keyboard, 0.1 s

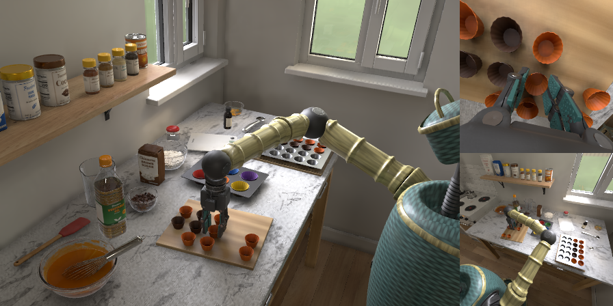R -16 865 1087, 0 100 0, 95 0 -32, 38. Base. Camera 913, 2 48 88, 100 -4 0

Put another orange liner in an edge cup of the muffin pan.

> r13 x1
